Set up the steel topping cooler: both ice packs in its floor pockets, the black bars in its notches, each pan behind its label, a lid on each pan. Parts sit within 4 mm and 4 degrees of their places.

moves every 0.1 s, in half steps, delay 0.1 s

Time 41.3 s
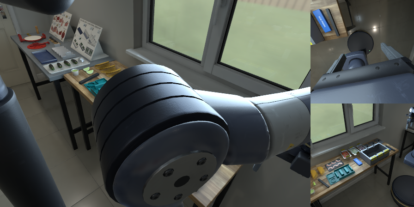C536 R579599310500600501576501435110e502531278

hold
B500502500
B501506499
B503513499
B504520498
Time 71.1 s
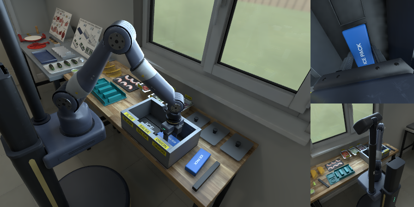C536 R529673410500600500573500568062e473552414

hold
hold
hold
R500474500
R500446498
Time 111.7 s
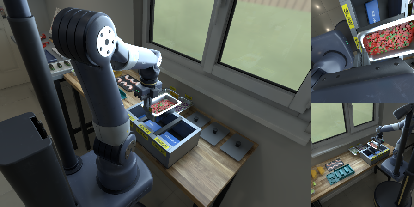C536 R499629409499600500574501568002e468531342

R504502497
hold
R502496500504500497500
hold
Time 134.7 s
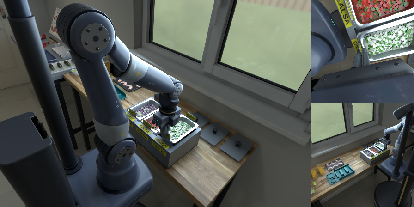C536 R518644388500600500573500568002e467531350

R502522500
R500512498
hold
hold
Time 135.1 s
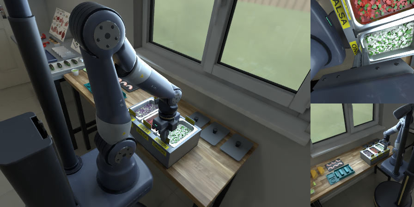C536 R518650388501600500573500568002e471530353

hold
hold
R500500500500500500514
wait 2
R502500500
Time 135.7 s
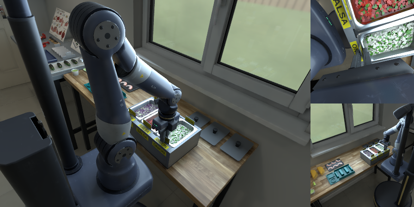C536 R518650388500600500573500568015e471530353

hold
hold
hold
R500474500
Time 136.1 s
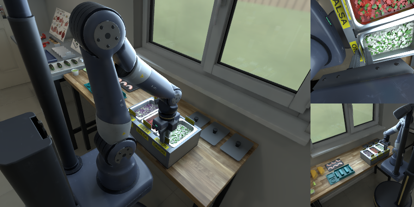C536 R518650388501600500573500568016e472530353

R504446499500502500500
R521424503500510500500
R546422509498522500530
R577454514498536500500
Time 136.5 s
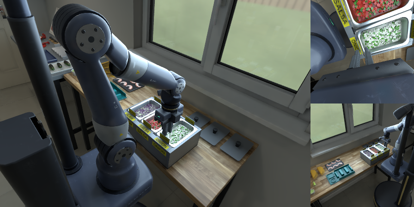C536 R521637389501600500577499564016e465531348

R602492520500546500500
R613516522500552500500
R615526522500554500500
R615528522500554500500
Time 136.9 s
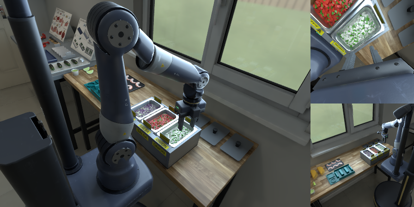C536 R543635393500600499594500533046e479530357

R613528522500552498500
R613528522502554498500
R611526521502554498500
R615528522500554498500
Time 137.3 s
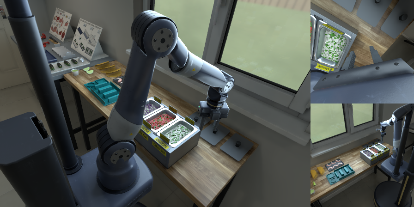C536 R568641398499600500600501493046e502535368

R613528522500554498500
R613528522500554498500
R609526521502552498500
R609526521502552498500
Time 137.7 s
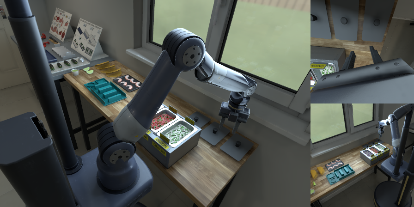C536 R593647404499600499589500454046e522546375

R598524519500548498500
R576520516500536498500
R548512510502524498500
R523504502502512498500
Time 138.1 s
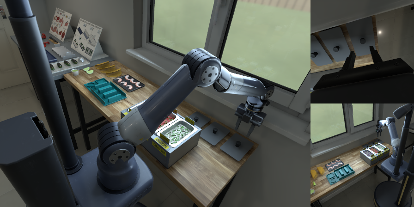C536 R612651408499600500570500429046e538561379

R506500499
hold
hold
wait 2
R496498499
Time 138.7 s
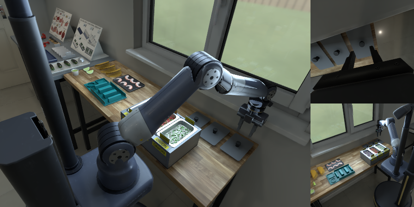C536 R614652408500600500568500427046e540563379

hold
hold
hold
R496518499500500500496
R494542499
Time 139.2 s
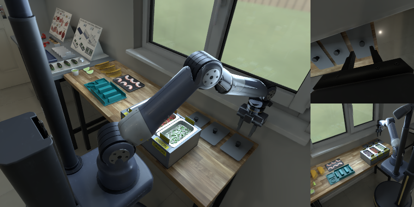C536 R614652408500600500568500427046e540563379

R494562499
R492568499
R494562499
R496550499
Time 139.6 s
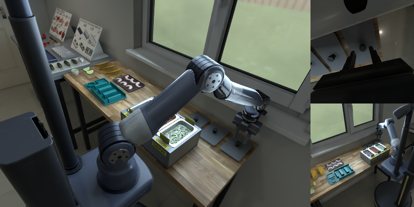C536 R612666408500600500568500426042e543567381

R498536498
R498524498
R498514498
hold
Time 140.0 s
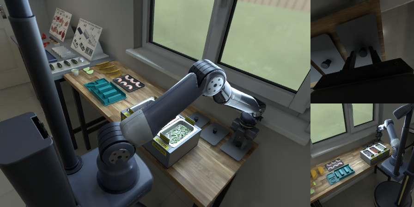C536 R612674408500600500568500426042e545571382

hold
R500496498500500500460
R500496498500500500460
R498498498500500500462
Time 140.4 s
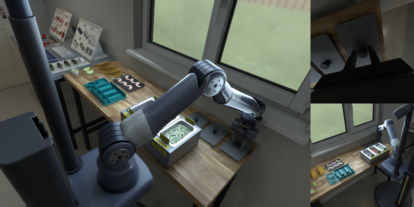C536 R612674408500600500568500426033e546571382

hold
hold
hold
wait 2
R500472500
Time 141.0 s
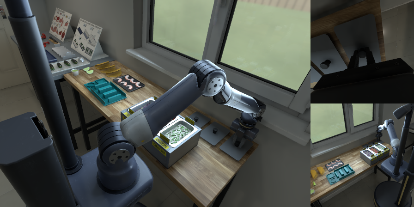C536 R612674408500600500568500426022e546571382

R498440500
R492410499
R481394497
R459392497
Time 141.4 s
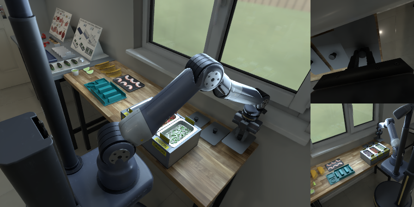C536 R611659408500600500568500427022e542565380

R432404495
R408424495
R392442493
R383460491
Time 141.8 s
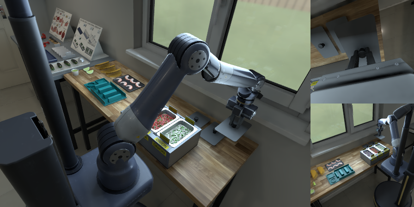C536 R595640407500600500568500427022e527550377

R379472491
R379480491
R377482492
R379482493
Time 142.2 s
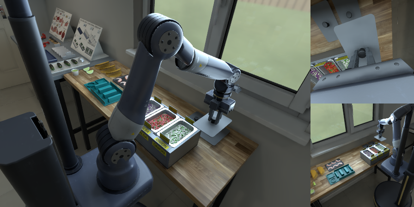C536 R568635405501600500568500427022e506537371

R379486493
R381496491
R391506491500498500500
R422518494
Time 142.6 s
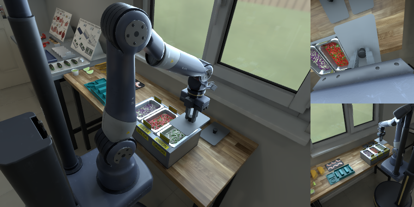C536 R542633403501600500568500427022e485531362

R457526497
R484520499
hold
R500500500
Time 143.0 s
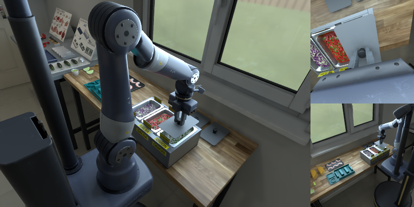C536 R534637402500600500568500427022e480530359

hold
hold
hold
hold
R502500500
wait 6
R500508498500500502500
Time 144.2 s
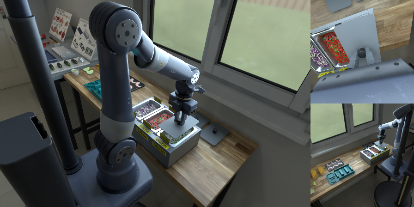C536 R534637403500600500568500427022e480530359

R498520498
R500524500
R500524500
R500526498
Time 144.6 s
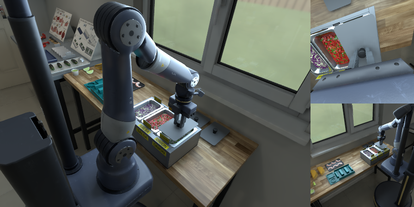C536 R534641403500600500568500427022e482531361

R500526498
R500522498
R500520500
R500512498
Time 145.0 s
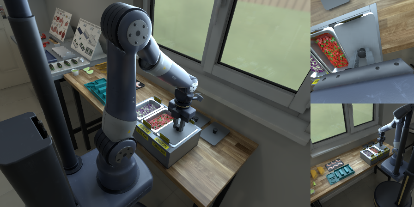C536 R534647402500600500568500427022e485531364

R500504498
hold
hold
hold
R500500500500500500516
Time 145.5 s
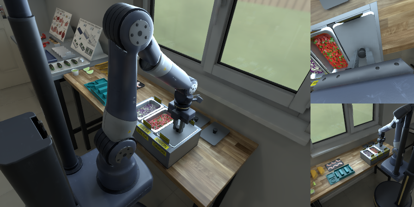C536 R534648402500600500568500427022e486531364

hold
hold
hold
hold
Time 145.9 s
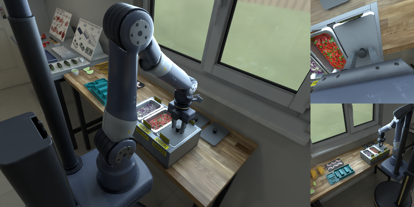C536 R534648402500600500568500427038e486531364

hold
R500472500
R507448503500500500508
R539446516
R576458534
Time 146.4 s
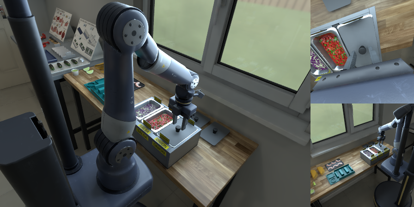C536 R535641403500600500568500427044e483531362

R601480546
R608500551
R610508551
R608510551
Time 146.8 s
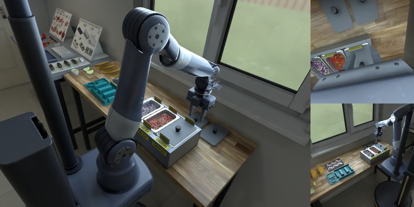C536 R557637414499600500568500427046e497534371

R610512551
R607516549
R596534545
R579550538
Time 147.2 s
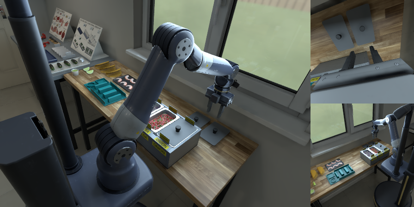C536 R581640426499600500568500427046e516545382

R548552523
R520544509
R504526501
hold
